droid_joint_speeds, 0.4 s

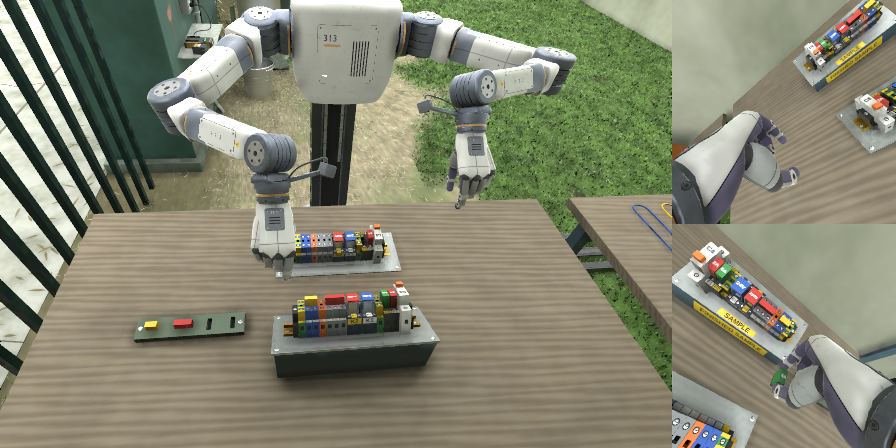R joints 77 35 -73 83 52 -71 47, 696 -179 103, 1 0 -100, 100 1 1, 9, tips 15 31 124, 16 66 125, 7 45 62, -10 42 56, -22 41 51. L joints 89 54 -83 115 59 -79 64, 560 200 153, 0 0 -100, -100 0 0, 26, tips 15 -18 124, 15 -75 125, 7 -43 74, -10 -40 66, -21 -40 59. Torso joints 665. Base. Camera 1140 -158 693, -68 11 -72, 10 99 5

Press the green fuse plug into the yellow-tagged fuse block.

[0.07, -0.30, -0.07, 0.45, -0.16, -0.47, 0.63, 1.00, 0.000, 0.000, 0.000, 0.000, 0.000, 0.000, 0.000, 0.000, 0.000, -0.001, 0.003, -0.002, 0.000, 0.000, 0.000, 0.00, 0.00, 0.00, 0.00, 0.00, 0.00, 0.00, 0.73, 0.000, 0.000, 0.000, 0.000, 0.000, 0.000, 0.000, 0.000, 0.000, 0.000, 0.000, 0.000, 0.000, 0.000, 0.000, 0.001, 0.000, 0.000, 0.000]
